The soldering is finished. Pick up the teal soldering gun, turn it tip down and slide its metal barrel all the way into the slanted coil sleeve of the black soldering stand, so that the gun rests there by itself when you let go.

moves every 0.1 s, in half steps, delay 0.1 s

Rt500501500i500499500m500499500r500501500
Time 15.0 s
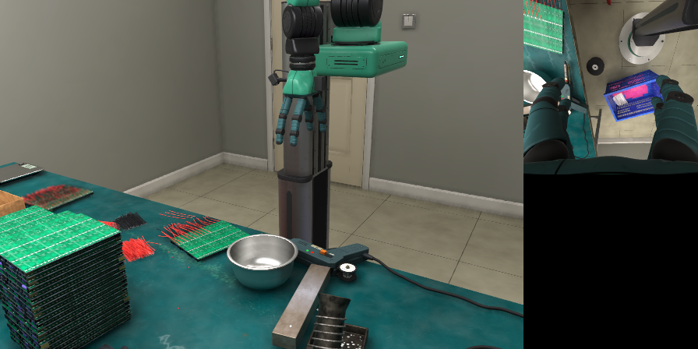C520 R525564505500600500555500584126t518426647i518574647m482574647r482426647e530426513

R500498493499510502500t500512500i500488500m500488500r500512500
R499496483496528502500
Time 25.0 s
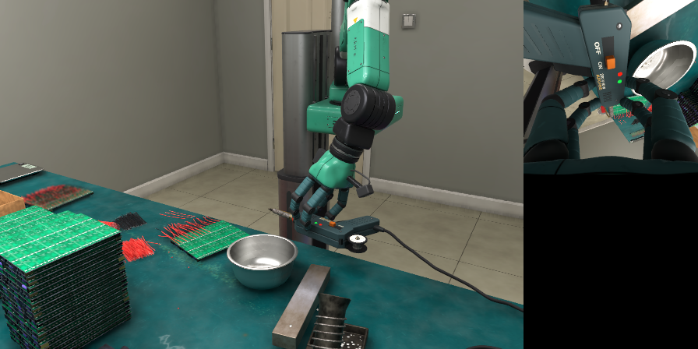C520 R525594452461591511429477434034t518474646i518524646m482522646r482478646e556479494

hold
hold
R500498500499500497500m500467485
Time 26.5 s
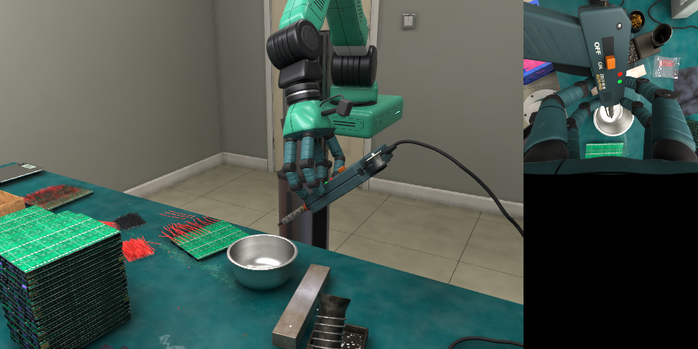C520 R525567422521588457435480426034t518474646i518524646m482522646r482478646e536471507

R503496456458488462500
R508494455458488462500
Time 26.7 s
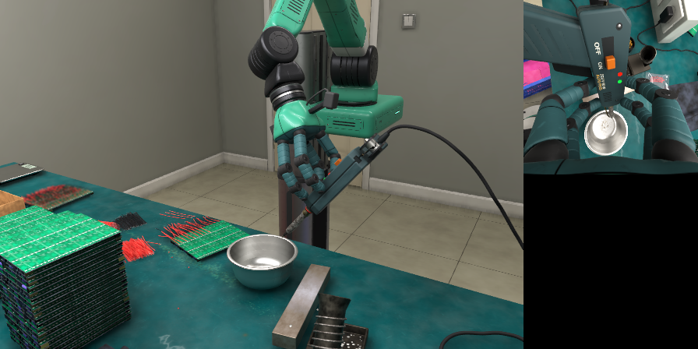C520 R525566417534577447436477426034t518474646i518524646m482522646r482478646e531475505

R511492454455490466500
R514488454452492468500
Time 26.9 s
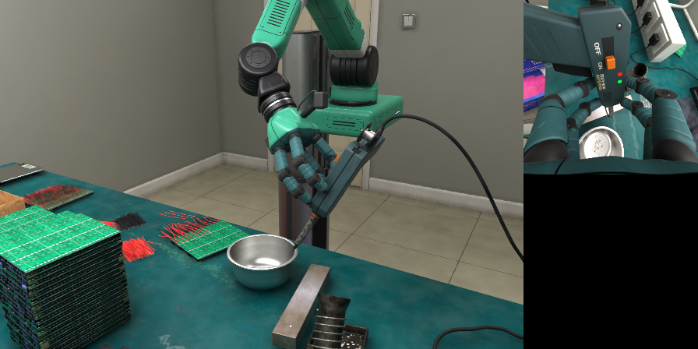C520 R526565414543567440437475427034t518474646i518524646m482522646r482478646e529478504

R511486457454492472500
R506484461456494476500
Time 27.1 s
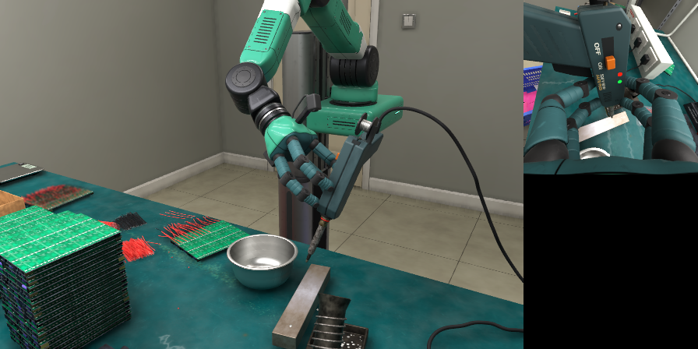C520 R528563407554546429436468430034t518474646i518524646m482522646r482478646e524487501

R504484464458496480500
R504486469463498483500
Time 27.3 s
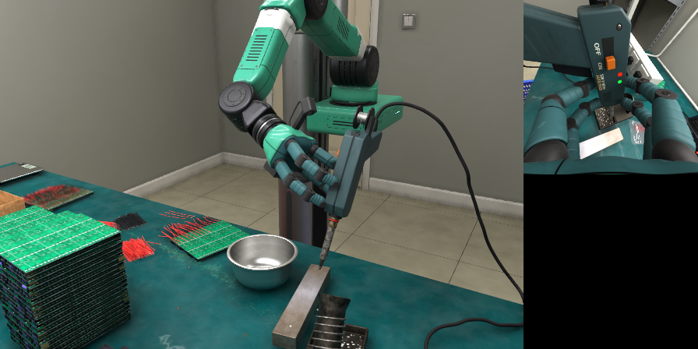C520 R529561403558531425434463434034t518474646i518524646m482522646r482478646e522493498

R500494471470498487500t500524490i500467484
R499504473477498492500
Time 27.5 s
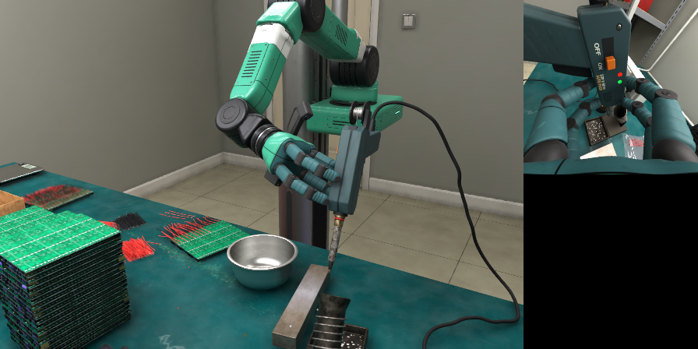C520 R529559400560520422433459438034t518474646i518524646m482522646r482478646e521496497

R499508480484498495500
R499504490493500496500
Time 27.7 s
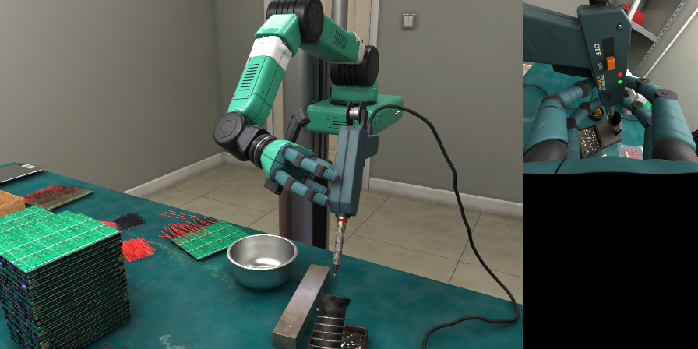C520 R529560397561510421433455442034t518474646i518524646m482522646r482478646e520504495

hold
hold
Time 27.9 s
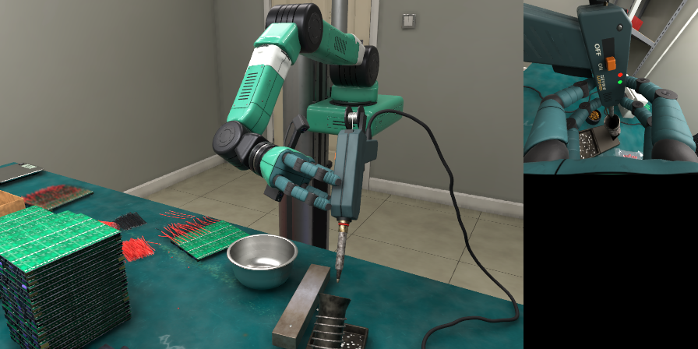C520 R529560396561508421432454443034t518474645i518524646m482522646r482478646e520505494

hold
R497512493502500501500
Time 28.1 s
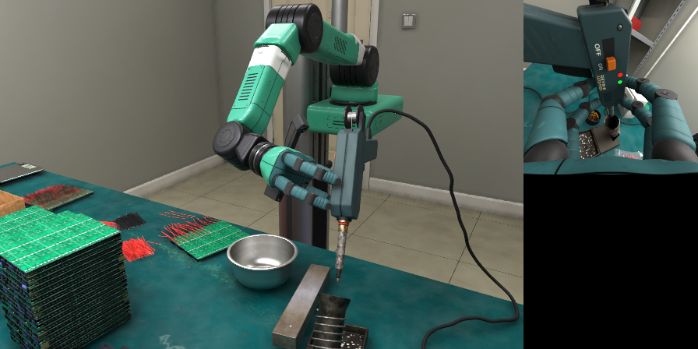C520 R529560396561508421432454443034t518474645i518524646m482522646r482478646e520505494

R494526487503502502500
R494534484
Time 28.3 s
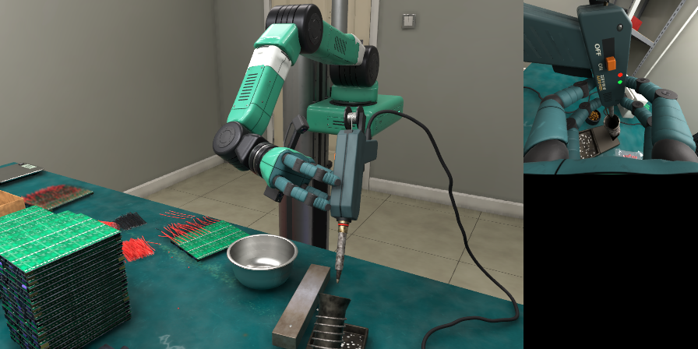C520 R529561395561508421432454443034t518474645i518524646m482522646r482478646e520506494

R495534482504502501500
R493534481
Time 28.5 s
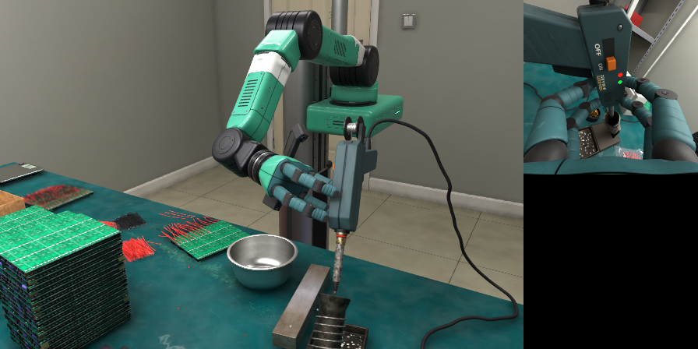C520 R528565393560510421432454443034t518474645i518524646m482522646r482478646e519511493

R492534480
R492532480
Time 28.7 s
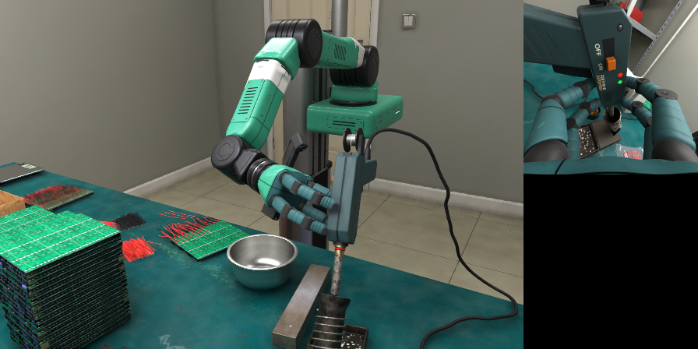C520 R527568392560511421432455442034t518474645i518524646m482522646r482478646e519513492

R493530481i500466483m500467486
R495528482
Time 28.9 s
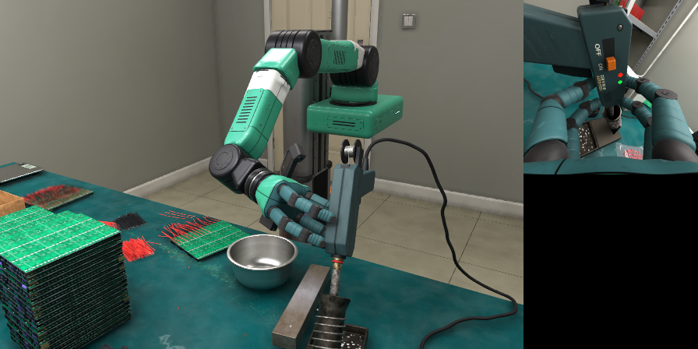C520 R526572389560511421432455442034t518474645i518524646m482522646r482478646e519519491

R494528484
R495526485
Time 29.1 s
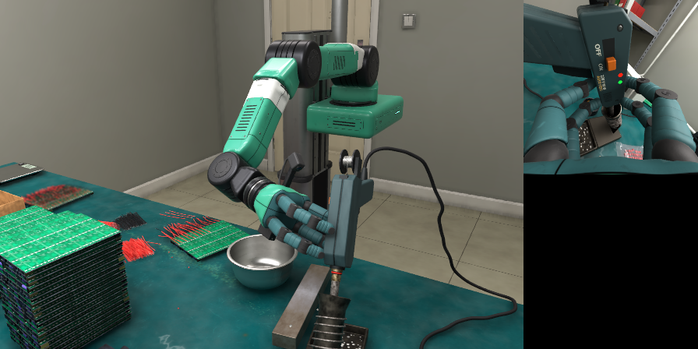C520 R526576387560511421432455442034t518474645i518524646m482522646r482478646e519527490

R496520488
R497518491
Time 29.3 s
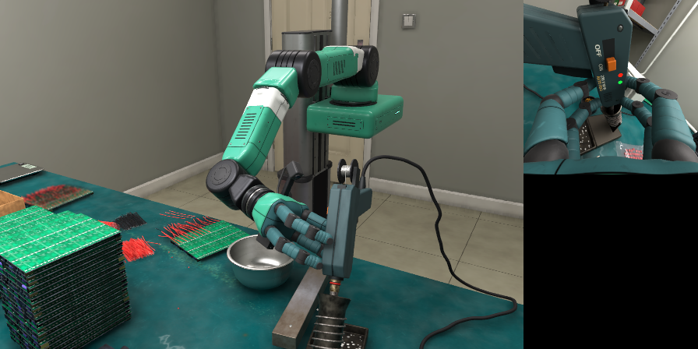C520 R525578385560511421432455442034t518474645i518524646m482522646r482479646e519531490

R497516491
R497514493
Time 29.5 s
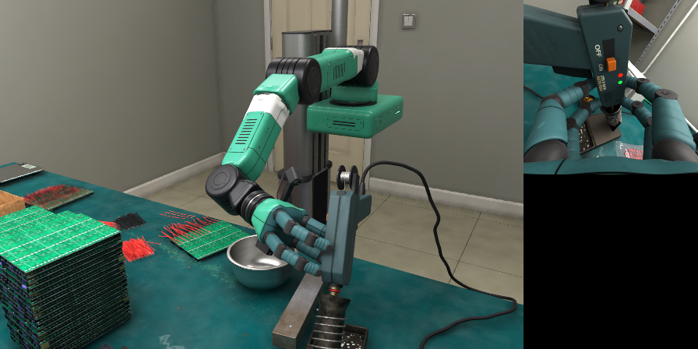C520 R525580384560511421432455443034t518474645i518524646m482522646r482479646e519534490

R497510493
R498506496
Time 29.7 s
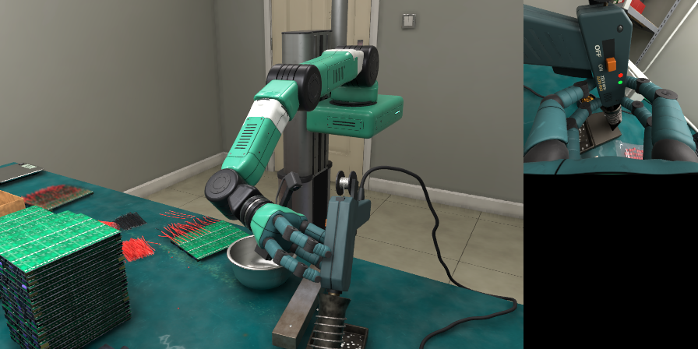C520 R524581384560511421432455443034t518474645i518524646m482523646r482479646e519537490

hold
hold
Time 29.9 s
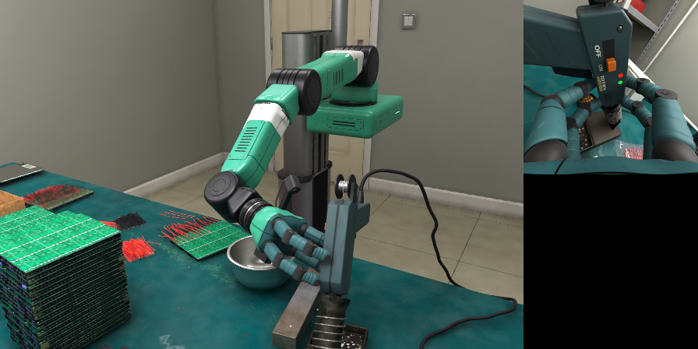C520 R524582383560511421432455443034t518474645i518524646m482523646r482479646e519538490

R502500501502500501500t501518494i500474489m500474490r500526489
Rt500506498i500491497m500491497r500509497
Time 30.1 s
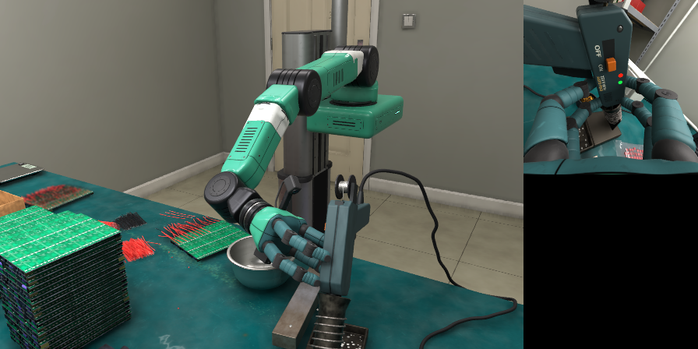C520 R524582383560511421432455443034t518474645i518524646m482523647r482479646e519537490

Rt500499500i500501500m500501500r500499500
Rt500497500i500503500m500503500r500497500
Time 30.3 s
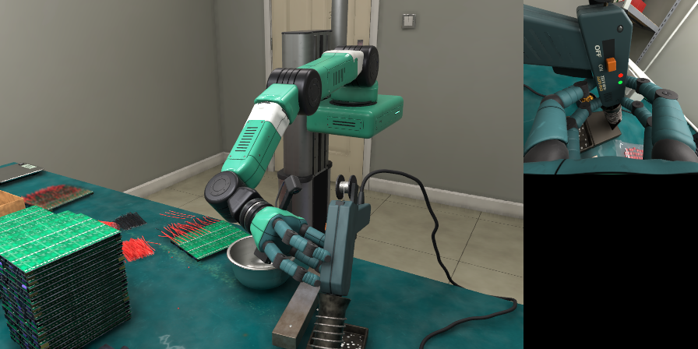C520 R524582383560511421432454442036t518474645i518525646m482523647r482478646e519537490

Rt500495500i500504500m500505500r500495500
Rt500485501i500514500m500519500r500481500
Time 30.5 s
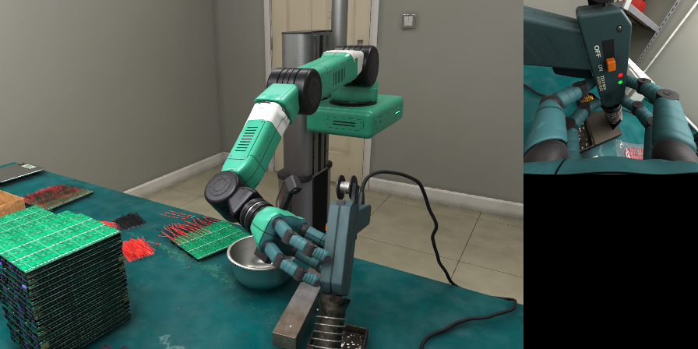C520 R524582383560512421432454442040t518471645i518527646m482524646r482476647e519537490

Rt500484501m500516500r500483500
Rt500491501i500509501m500511500r500488500
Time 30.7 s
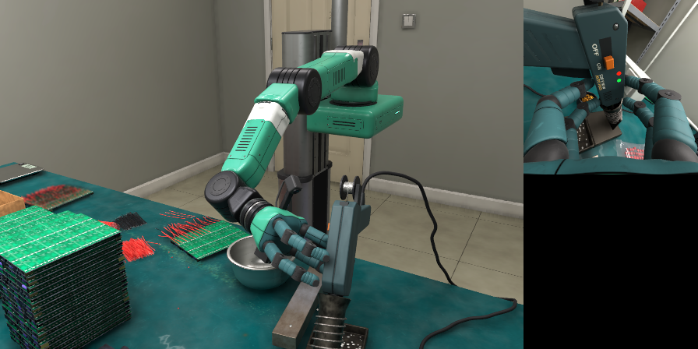C520 R524582383560512421432455442054t518464646i518533646m482533647r482468647e519537490

Rt500500501
Rt501504500
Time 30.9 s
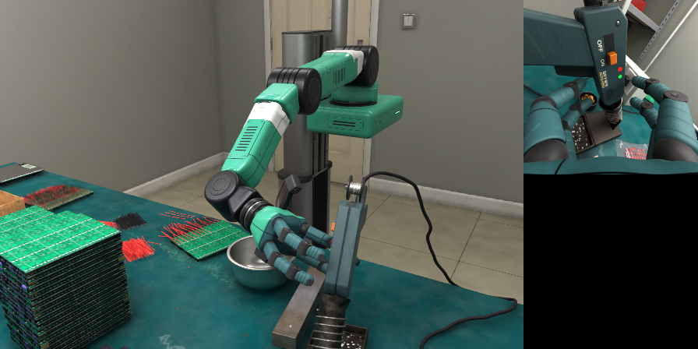C520 R524582383560512421432455442066t518457647i518539646m482539647r482461647e519537490

R497500501t501495500i500507500m500508500r500492500
R490502508t500488500i500514500m500514500r500486500
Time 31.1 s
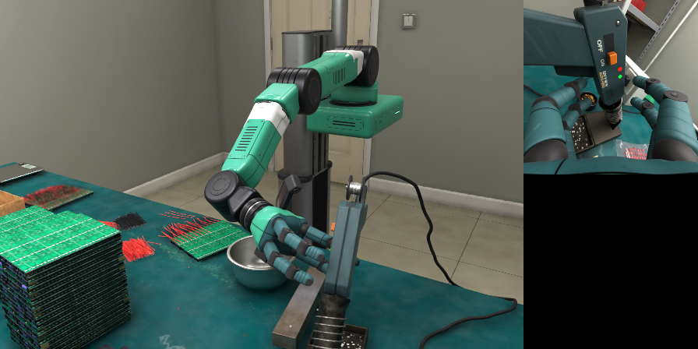C520 R524582383560512421432455442064t518460647i518539647m482539647r482461647e519537490

R480506516t500488500
R469504525
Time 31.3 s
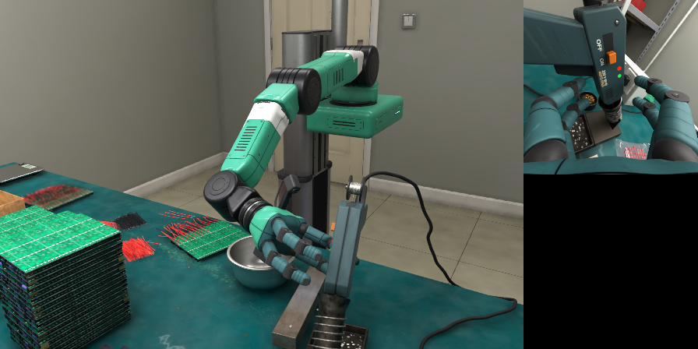C520 R523582384560512421432455442080t519452647i518548647m482548647r482452647e518537491

R461502534
R455496540
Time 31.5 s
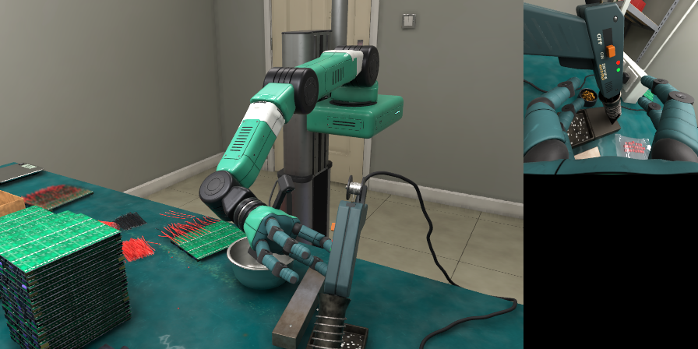C520 R519583387560512421432455442089t518448647i518553647m482552647r482447647e515535492

R453492539
R454484537
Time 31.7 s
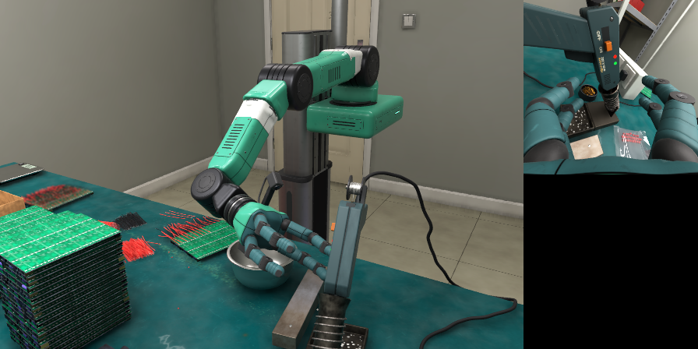C520 R516582390560512421432455442090t519447647i518553647m482553647r482447647e514534493

R459478533
R468476527
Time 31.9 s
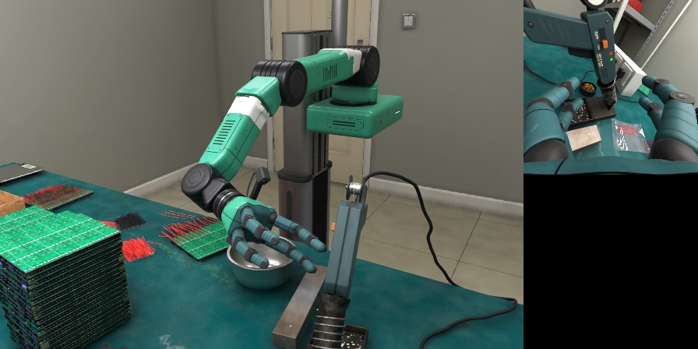C520 R510580395560511421432455442090t519447647i518553647m482553647r482447647e509531496

R477478521
R488486511
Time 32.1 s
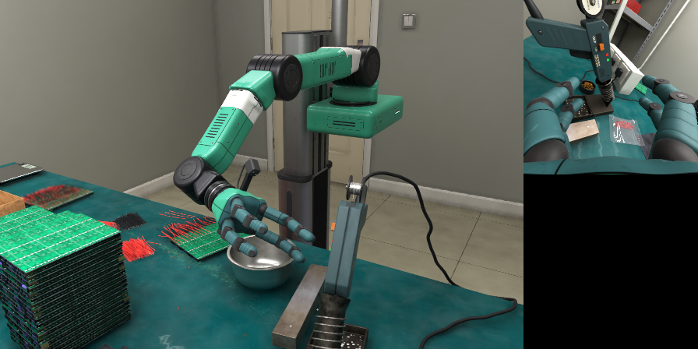C520 R507578397560512421432455442090t519447647i518553647m482553647r482447647e508529497

R495496504
hold
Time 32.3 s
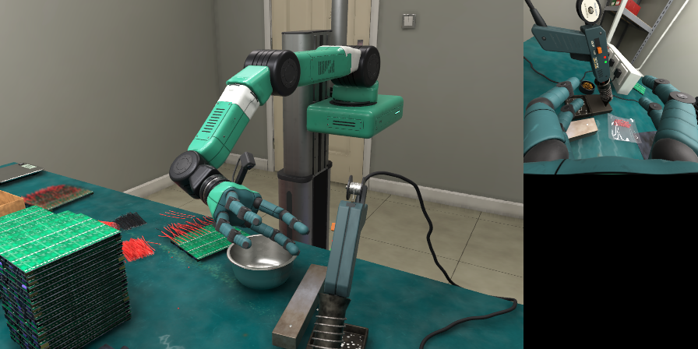C520 R506577399560512421432455442090t519447647i518553647m482553647r482447647e507528498

hold
hold
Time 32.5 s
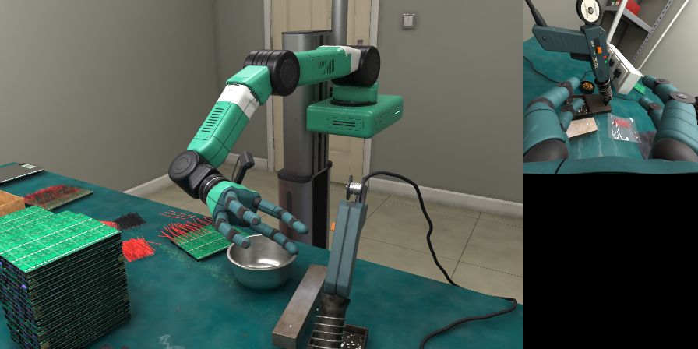C520 R505577399560512421432455442090t519447647i518553647m482553647r482447647e507528498

hold
hold
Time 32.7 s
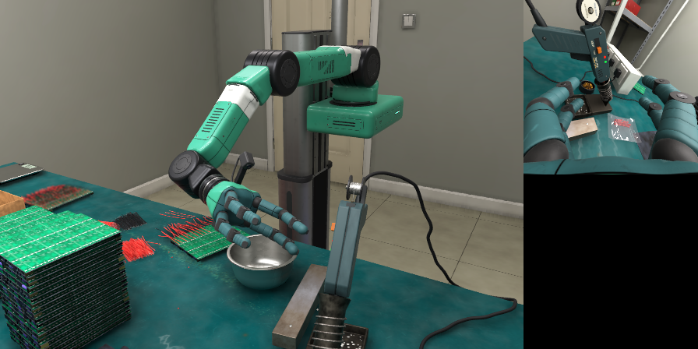C520 R506577399560512421432455442090t519447647i518553647m482553647r482447647e507528498

hold
hold
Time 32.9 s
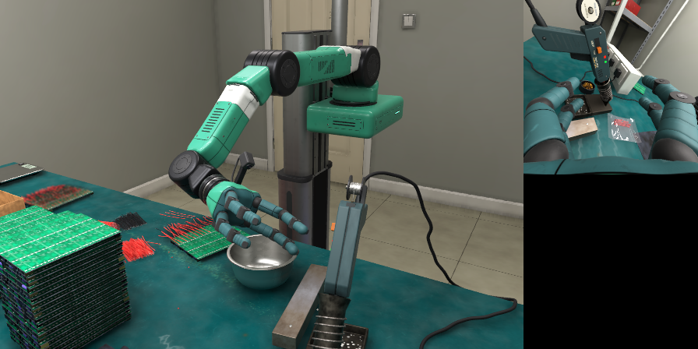C520 R506577399560512421432455442090t519447647i518553647m482553647r482447647e507528498

hold
hold
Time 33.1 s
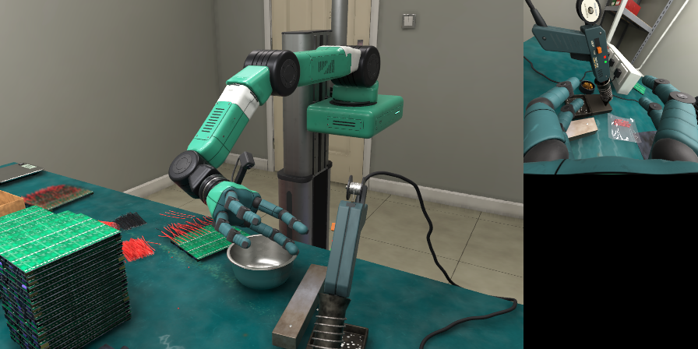C520 R506577399560512421432455442090t519447647i518553647m482553647r482447647e507528498

done
